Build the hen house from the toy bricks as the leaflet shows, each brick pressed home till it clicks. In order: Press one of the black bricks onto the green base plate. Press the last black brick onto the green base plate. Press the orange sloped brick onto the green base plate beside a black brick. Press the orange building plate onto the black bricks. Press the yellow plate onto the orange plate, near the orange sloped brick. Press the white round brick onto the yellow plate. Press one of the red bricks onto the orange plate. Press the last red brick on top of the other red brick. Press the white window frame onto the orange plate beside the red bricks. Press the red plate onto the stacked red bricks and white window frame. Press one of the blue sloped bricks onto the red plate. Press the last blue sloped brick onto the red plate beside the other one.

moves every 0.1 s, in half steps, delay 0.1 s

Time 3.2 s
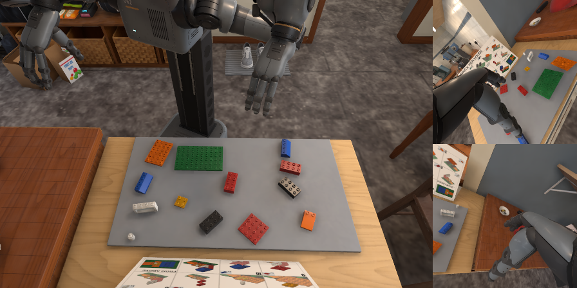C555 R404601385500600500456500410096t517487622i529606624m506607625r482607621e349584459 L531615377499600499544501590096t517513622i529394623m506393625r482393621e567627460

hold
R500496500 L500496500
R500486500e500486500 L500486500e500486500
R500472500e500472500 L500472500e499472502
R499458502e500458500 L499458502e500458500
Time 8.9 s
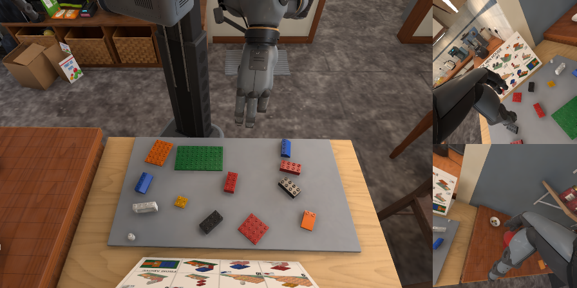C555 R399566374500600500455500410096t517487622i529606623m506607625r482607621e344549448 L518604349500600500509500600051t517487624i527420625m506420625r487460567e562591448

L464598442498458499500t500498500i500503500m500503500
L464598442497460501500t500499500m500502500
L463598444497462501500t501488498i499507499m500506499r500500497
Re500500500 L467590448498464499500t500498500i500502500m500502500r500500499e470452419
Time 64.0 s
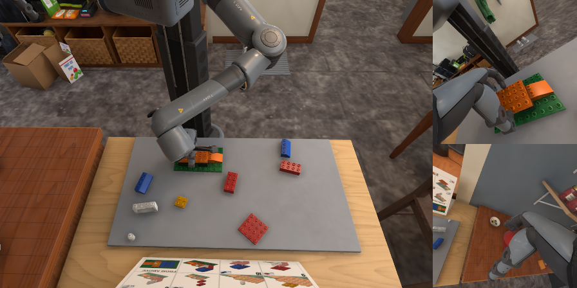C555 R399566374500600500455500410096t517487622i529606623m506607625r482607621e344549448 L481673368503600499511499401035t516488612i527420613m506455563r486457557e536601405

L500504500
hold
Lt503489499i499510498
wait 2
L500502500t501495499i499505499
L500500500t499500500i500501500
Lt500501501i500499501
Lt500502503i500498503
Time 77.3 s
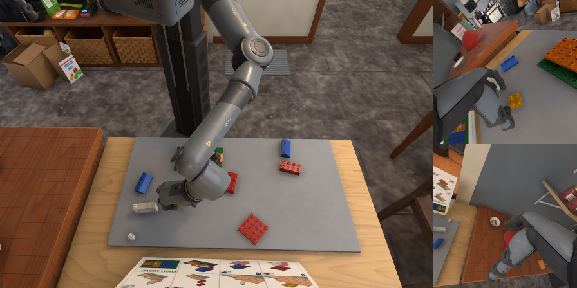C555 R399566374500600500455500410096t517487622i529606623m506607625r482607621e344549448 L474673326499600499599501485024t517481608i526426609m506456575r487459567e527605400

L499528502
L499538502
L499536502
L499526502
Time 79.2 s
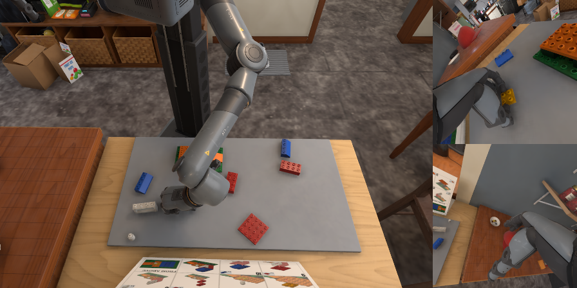C555 R399566374500600500455500410096t517487622i529606623m506607625r482607621e344549448 L474682326499600499599501485016t517477607i526433609m506456574r487459566e523609400

L500482500i500504499m500500497r500500497
L500480500t500496499i500505499m500500497r500500497
L499480502m500500497r500500497
L499480502t500496499m500500497r500500497
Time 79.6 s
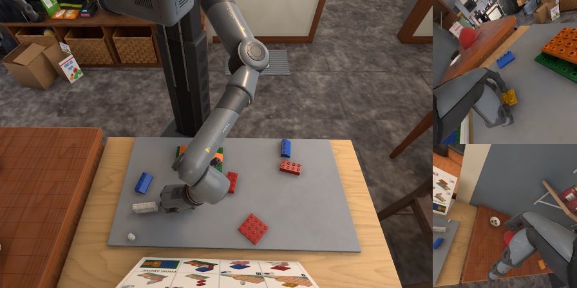C555 R399566374500600500455500410096t517487622i529606623m506607625r482607621e344549448 L474679326499600499599501485014t518475607i526434609m506456570r487459562e525608400

L500486500m500500497
Lm500500497r500499497
hold
Li500505497m500500497
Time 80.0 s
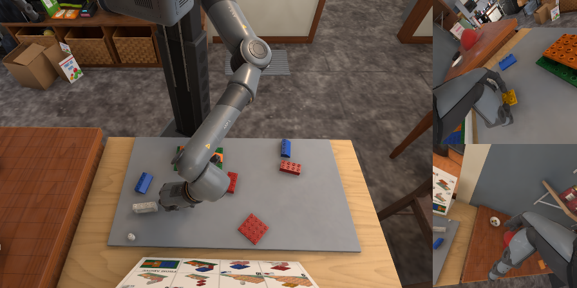C555 R399566374500600500455500410096t517487622i529606623m506607625r482607621e344549448 L474676326499600499599501485014t517475608i526434609m506456567r487459559e526607400

Lm500499498r500499499
L503496508
L508490520502496501500e531488515
L522480542502490501500
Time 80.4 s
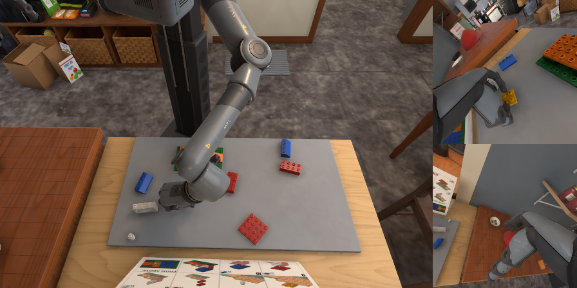C555 R399566374500600500455500410096t517487622i529606623m506607625r482607621e344549448 L474676327499600499599501485014t517475608i526434609m506455564r486458557e526607401

L536470568504484502500
L543462590506482501500
L548460603508480502500
L549470606508478502500
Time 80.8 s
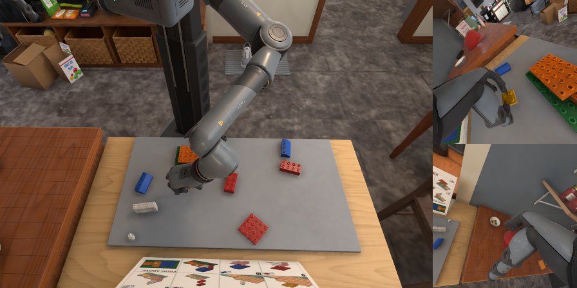C555 R399566374500600500456500410096t517487622i529606623m506607625r482607621e344550448 L480670340499600502600501495014t517475608i526434609m506455564r486458557e543600411

L546484602509478500500e564406569
L537498585507482499500
L523514553504490500500
L513520528504496502500
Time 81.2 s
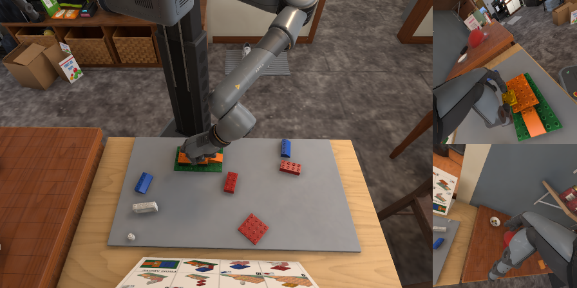C555 R399566374500600500456500410096t517487622i529606623m506607625r482607621e344549448 L489666361498600506599501510014t517475608i526434609m506455564r486458557e556581426

L505516509502498501500
L502510501
hold
L500500500
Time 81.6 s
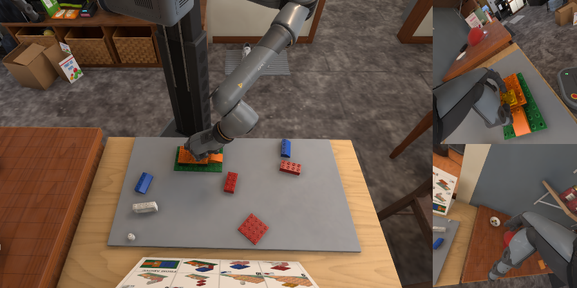C555 R399566374500600500455500410096t517487622i529606623m506607625r482607621e344549448 L490669365498600507599501512014t517475608i526434609m506455564r486458557e557581428

hold
hold
hold
L498506499501500498500
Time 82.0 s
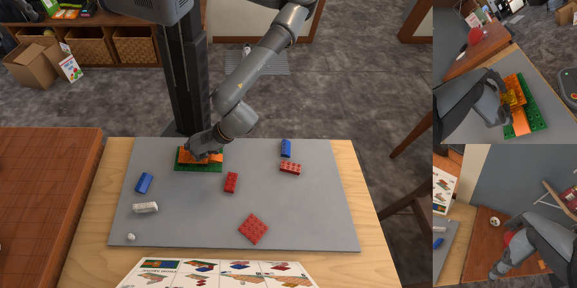C555 R399566374500600500455500410096t517487622i529606623m506607625r482607621e344549448 L490669365498600507599501512014t517475608i526434609m506455564r486458557e557581428

L496512498500500496500
L496514500
L497512501
L500510500
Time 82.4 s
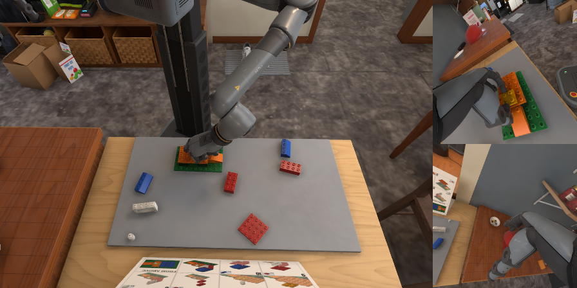C555 R399566374500600500455500410096t517487622i529606623m506607625r482607621e344549448 L490672365500600507599499512014t517475608i526434609m506455564r486458557e557582427

hold
L500504500
hold
Lt500497499i500505499m500500502r500500501
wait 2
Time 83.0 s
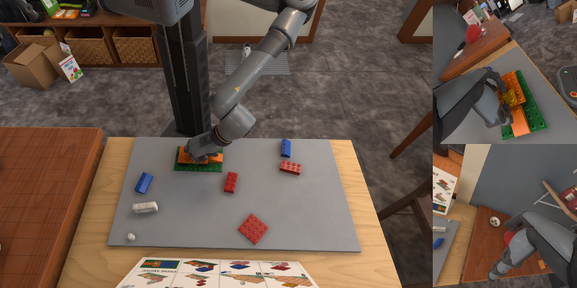C555 R399566374500600500456500410096t517487622i529606623m506607625r482607621e344549448 L490673365500600507599499512014t517475608i526434609m506455565r486458557e557584427

L500502500t500498499i500503499m500500499
L502500501t500500499i500500499r500500499
Lt500501500i500499500
Lt500502500i500498500
Lt500503500i500497500
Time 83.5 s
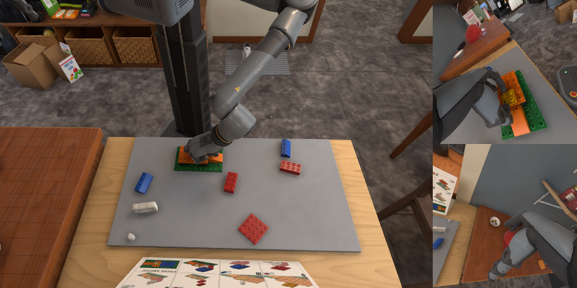C555 R399567374500600500455500410096t517487622i529606623m506607625r482607621e344549448 L490673365500600507599499512015t517475608i526433608m506455564r486458557e557583427

Lt500504500i500495500m500500502r500501502
Lm500501505r500501505
Lt500501500m500500506r500502506
L498498499t500502500i500497500m500500506r500501506
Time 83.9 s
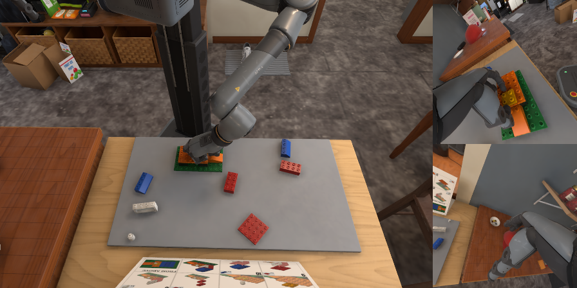C555 R399566374500600500455500410096t517487622i529606623m506607625r482607621e344549448 L490673365500600507599499512021t517479608i526429609m506456567r487458559e557583427

L500488500t500507502i501492502m500500505r500501505
L497474501t500513510i501487510m500501504
L488462503497500501500t500514514i501487515r500500502
L476456504496500500500t500512512
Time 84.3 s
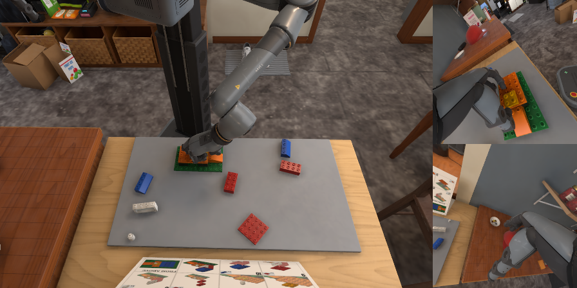C555 R399566374500600500455500410096t517487622i529606623m506607625r482607621e344549448 L490670365500600507599500512032t517486611i527420613m506456574r487460566e557581427

L461468508491500500500i500497505e497464492
L452484508488500501500i500496502e495476487
L460500505491500500500
L474510503496500500500t500502500
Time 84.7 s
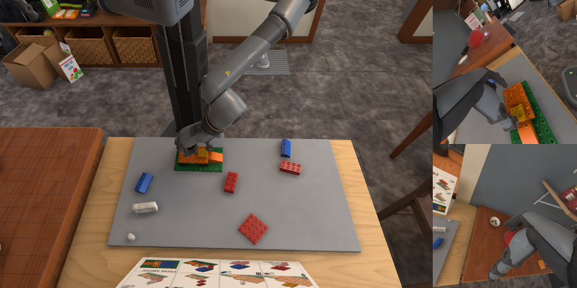C555 R399566374500600500455500410096t517487622i529606623m506607625r482607621e344550448 L482663366499600501599500512048t517498623i527410624m506457574r487460566e557574426

L488512503497500501500
L496508503t500501500
L500504500
hold
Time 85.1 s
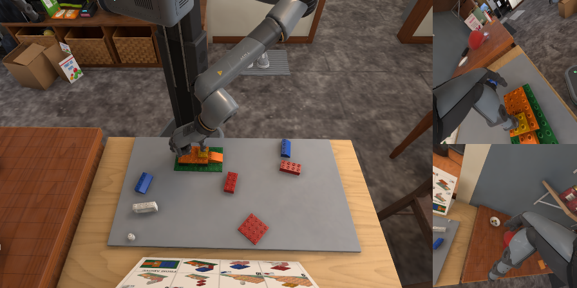C555 R399566374500600500455500410096t517487622i529606623m506607625r482607621e344550448 L479665366499600499599501512051t517500623i528408625m506457574r487460566e556576425

hold
hold
L499508502
L499518502
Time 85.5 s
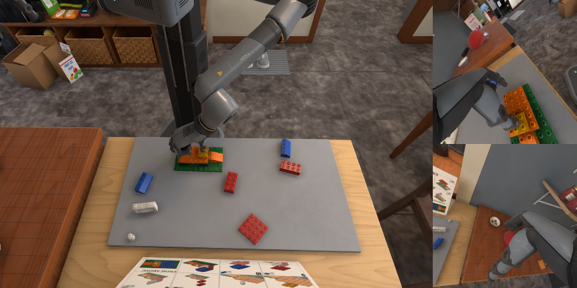C555 R399566374500600500455500410096t517487622i529606623m506607625r482607621e344550448 L479666366499600499599501512051t517499623i528408625m506457574r487460566e556576425

L500526500
L502530501
L502532501
L505536503
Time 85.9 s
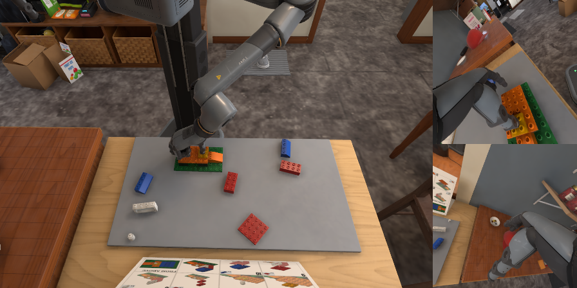C555 R398566375500600500455500410096t517487622i529606623m506607625r482607621e344550448 L478669366500600498599500512052t517501623i528408625m506457574r487460566e556580425

L508536502
hold
L511526501t500497501
R507500490 L511518501
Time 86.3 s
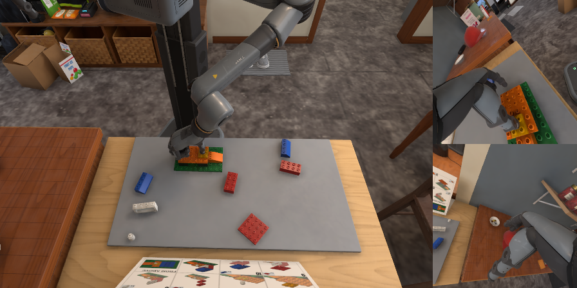C555 R398566375501600500455500410096t517487622i529606623m506607625r482607621e344550448 L478669366503600498599497513053t517501623i528408625m506457574r487460566e555581424

L509508500
L506500501t500498501
L504492502
L500486500t500501501
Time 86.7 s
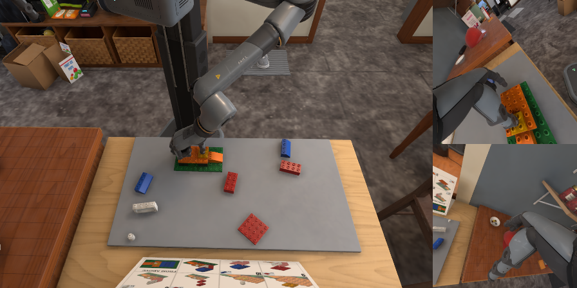C555 R399566374500600500455500410096t517487622i529606623m506607625r482607621e344550448 L479669366501600499599499513048t517497624i528408625m506457574r487460566e556579425

R497500501 L498484499t500502500
L498486499t500502500
L499492502t500501499
Lt500501499
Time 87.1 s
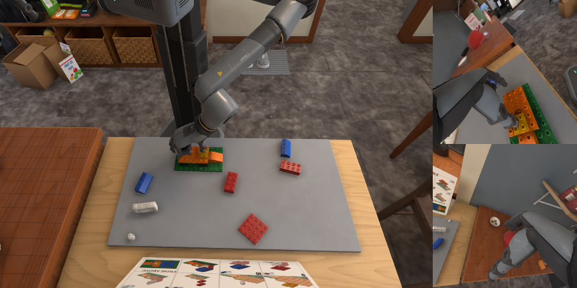C555 R399566374500600500456500410096t517487622i529606623m506607625r482607621e344550448 L479666366500600499599501513050t517499624i528408625m506457574r487460566e556577425

L500500500
hold
hold
Le504522511
Le508556529
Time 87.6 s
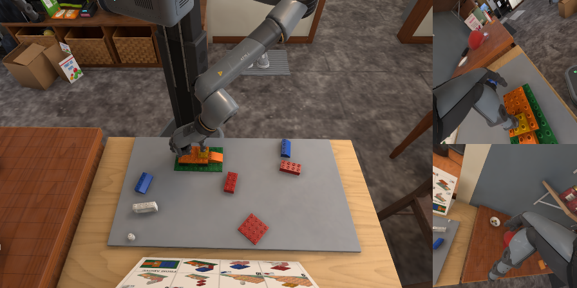C555 R399566374500600500456500410096t517487622i529606623m506607625r482607621e344550448 L479666366499600499599501512051t517499623i528408625m506457574r487460566e556577425

L500500500e506580538
Le499586539
Le492584539
Le484584537
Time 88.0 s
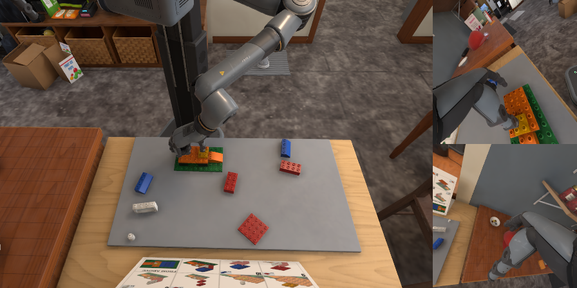C555 R399566374500600500455500410096t517487622i529606623m506607625r482607621e344549448 L479665366499600499599501512051t517499623i528408625m506457574r487460566e557592432

Le475586537
L498498499e467584535
Le460582532
Le452580530
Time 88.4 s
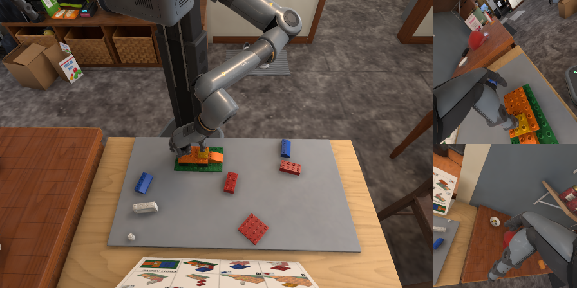C555 R399566374500600500455500410096t517487622i529606623m506607625r482607621e344549448 L479665366499600499599501512051t517499623i528408625m506457574r487460566e552610440

L498500499e447576527
Le439572524
Le432568520
Le427562518
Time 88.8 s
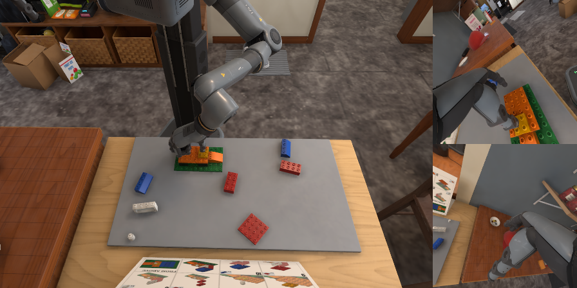C555 R399566374500600500455500410096t517487622i529606623m506607625r482607621e344549448 L479666366499600499599501513051t517499623i528408625m506457574r487460566e541626446

L498498499e422556513
Le420550510
Le428538507
hold
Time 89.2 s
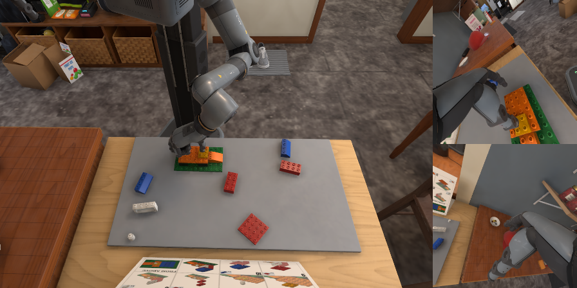C555 R399566374500600500455500410096t517487622i529606623m506607625r482607621e344549448 L479665366499600499599501513051t517499623i528408625m506457574r487460566e524638449

hold
hold
hold
L499500502t500501500i500498500m500500503
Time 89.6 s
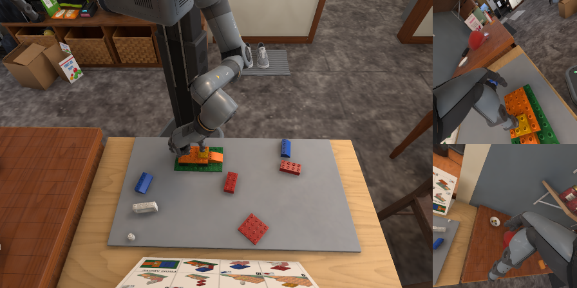C555 R399566374500600500455500410096t517487622i529606623m506607625r482607621e344549448 L479665366499600499599501513051t517499623i528408625m506457574r487460566e520641450

Lt500505500i501494500m500495520
Lt500510500i501490500m500474542
Lt500511498i501492499m500450544
Lt500508498i501493498m500443527
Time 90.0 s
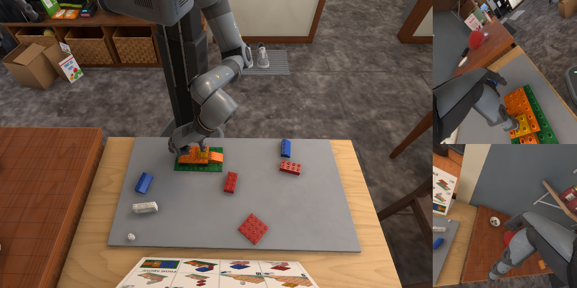C555 R398566374500600500455500410096t517487622i529606623m506607625r482607621e344549448 L479666366500600499599501513062t516505623i528401625m506452597r487460566e520641450

Lm500466508
Lm500481500
hold
L500498500t500491502i499506502m500503500
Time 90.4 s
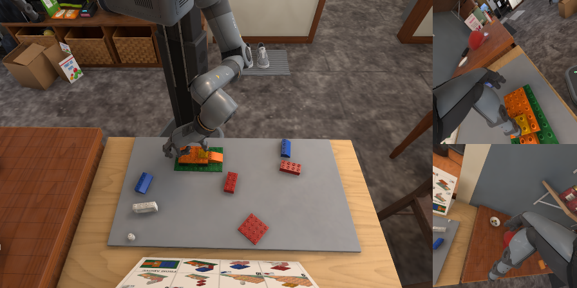C555 R399566374500600500455500410096t517487622i529606623m506607625r482607621e344549448 L479666366499600499599501513096t516512622i529394623m506398625r487460566e520641450

L496490494500498500500t500485502i499513502m500512500e490504493
L491482482500494500500t500482502i498516501m500512500
L474482458500484500500t500486501m500512500
R500500500 L459486433500472500500t500488500i499510500m500512500
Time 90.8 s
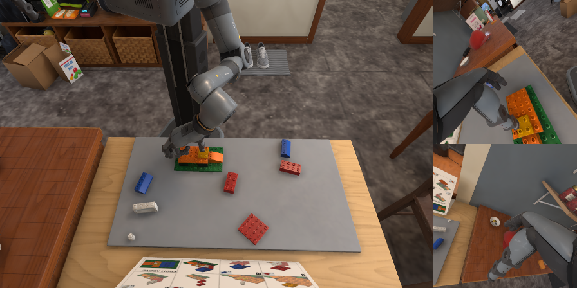C555 R399566374500600500455500410096t517487622i529606623m506607625r482607621e344549448 L478664365499600499599501515077t516499624i528407625m506405625r487460566e518641448

L447492412500462500500t500487500i499512500m500512500
L439496401500456500500t500487500i499512500m500512500
L434498397498456499500t500490500i499511500m500512500
L434500397497456501500t500491500i499511500m500512500e435494437
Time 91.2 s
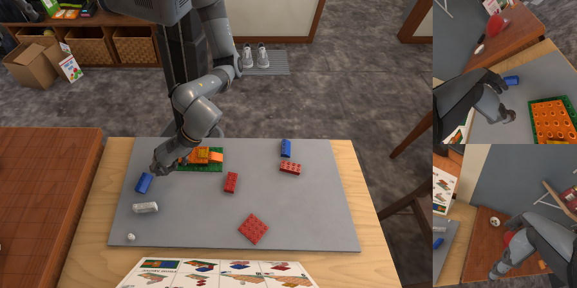C555 R399566374500600500455500410096t517487622i529606623m506607625r482607621e344549448 L468662347499600500592501539047t516483624i526421625m506419625r487460566e511641435

L435500395497454501500t501495499i500505499m500504499e430488437
L436500398498454499500t500501500i500502500m500501500e430480437
L436500398498456499500t500501500i500501500m500501500
L439502401497456501500t501488497i499508499m500507498r500500499
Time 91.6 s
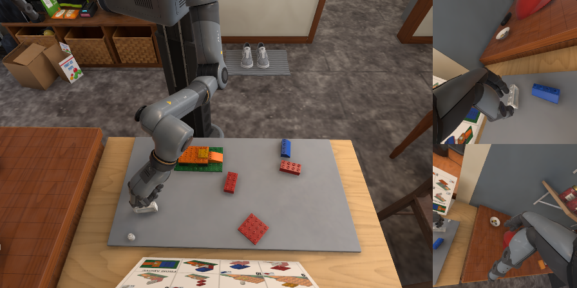C555 R399566374500600500455500410096t517487622i529606623m506607625r482607621e344549448 L455662325500600500574500567031t517476624i526430624m506428624r487460566e497638421

L446512414497462501500t500498500i500502500m500501500r500500501
L456526430498470499500t500495500i500502500m500502500r500500501
L471534455498480499500t500504501i500497500m500499501
L485536475496488500500
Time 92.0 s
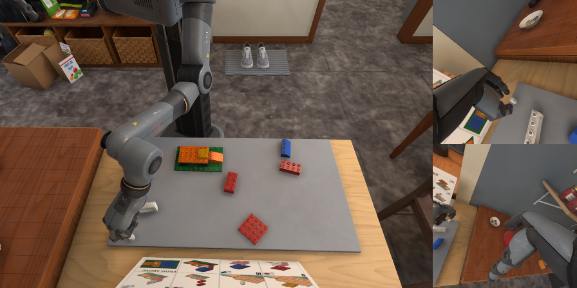C555 R398566374500600500455500410096t517487622i529606623m506607625r482607621e344549448 L443664306499600501553500585023t517472623i525433624m506431624r487460567e484631409

L494528490497494501500t500503500i500499500
L499516497
L500506500
hold
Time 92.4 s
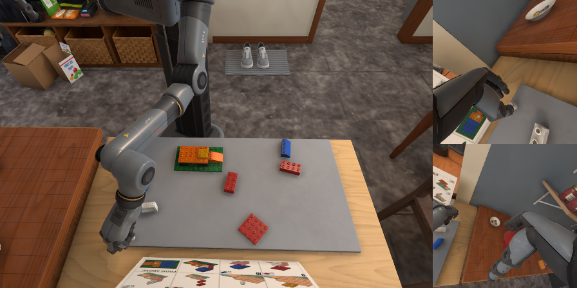C555 R399566374500600500455500410096t517487622i529606623m506607625r482607621e344549448 L441670303499600500549501587026t517474623i525432624m506432624r487460567e482629407

hold
hold
L501510503498504499500
L505522504498510499500
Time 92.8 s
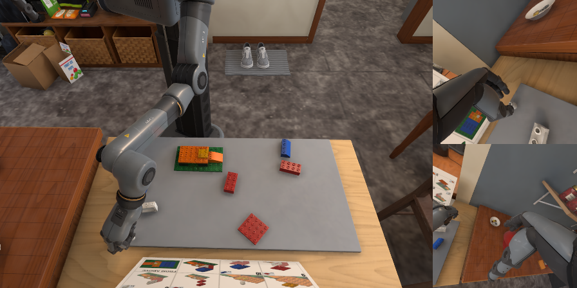C555 R399566374500600500455500410096t517487622i529606623m506607625r482607621e344549448 L441671303499600499549501587026t517475623i525432624m506432624r487460567e482629408

L505528503
L502526501500504500500
L499520502
L500510500
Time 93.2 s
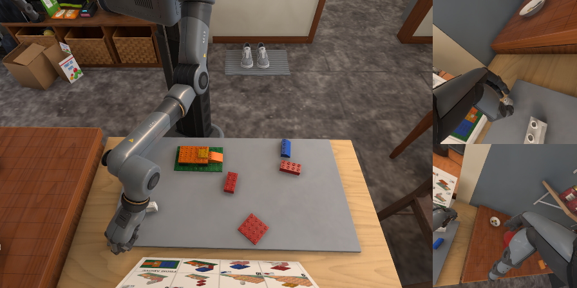C555 R399566374500600500455500410096t517487622i529606623m506607625r482607621e344549448 L442676303499600499553501585026t517475623i525432624m506432624r487460567e483630408

hold
hold
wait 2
Lt500497500i500502500m500502500
Lt500495500i500504500m500504500
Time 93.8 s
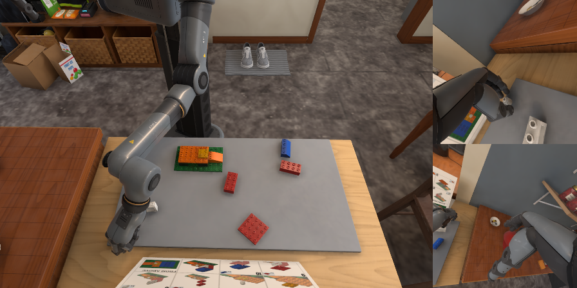C555 R399566374500600500455500410096t517487622i529606623m506607625r482607621e344549448 L442677303499600499553501585026t517475623i525432624m506432624r487460567e482630408

Li500504500m500504500
Lt500496500i500504500m500505500
Lt500497500i500504500m500505500
Lt500497500i500504500m500505500
